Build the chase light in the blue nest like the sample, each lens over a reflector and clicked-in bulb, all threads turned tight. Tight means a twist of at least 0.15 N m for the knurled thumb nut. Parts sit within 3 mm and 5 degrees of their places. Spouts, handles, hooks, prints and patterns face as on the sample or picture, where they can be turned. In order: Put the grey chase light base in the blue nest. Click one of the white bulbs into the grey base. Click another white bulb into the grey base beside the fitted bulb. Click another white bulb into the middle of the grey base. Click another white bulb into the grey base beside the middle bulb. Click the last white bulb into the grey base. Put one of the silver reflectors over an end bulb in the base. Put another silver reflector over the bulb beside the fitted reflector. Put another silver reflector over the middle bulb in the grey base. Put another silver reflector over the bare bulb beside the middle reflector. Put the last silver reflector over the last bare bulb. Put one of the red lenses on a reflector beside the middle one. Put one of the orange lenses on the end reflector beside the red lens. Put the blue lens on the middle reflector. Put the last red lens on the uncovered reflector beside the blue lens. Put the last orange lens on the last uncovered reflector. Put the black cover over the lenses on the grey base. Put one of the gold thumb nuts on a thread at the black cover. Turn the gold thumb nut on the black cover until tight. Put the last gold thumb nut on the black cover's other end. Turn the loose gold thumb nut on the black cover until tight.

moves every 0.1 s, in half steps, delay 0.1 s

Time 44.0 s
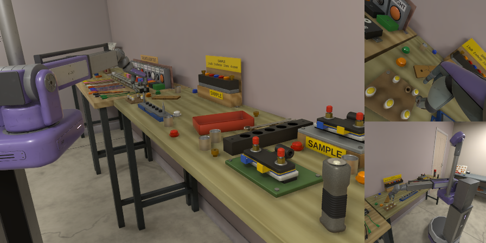C517 R436582680500600500591500541016t515523622i516571623m506536587r491532578l482532570e408532640

Rt500503500
Ri500499500
Rt500507498i500495499m500499498r500499498l501500499
Rt499501500i499499500m501500500r500499500l500500501
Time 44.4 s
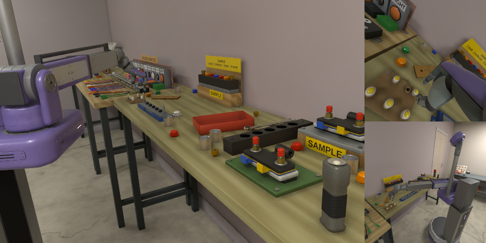C517 R436582680500600500591500541011t515526622i516568623m506536587r491532578l482532570e408532640

R501502498t500502500i500499500m501500500
R500510500t500505499i500495499m500499498r500499498l500500499
R498520499t500499500i500501500m499500501r500500499l500500501
R498528499t500499500
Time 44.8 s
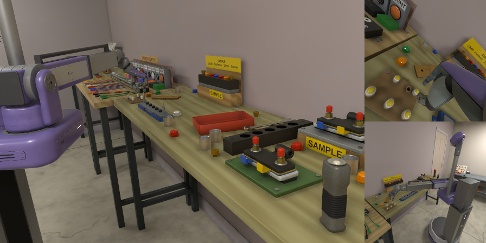C517 R436585680500600500591500541004t515530621i516564622m506536585r491531577l482532569e408534640

R501532498r500501501
R501528498
R501520498t500501500
R501514498t500504501i500498500
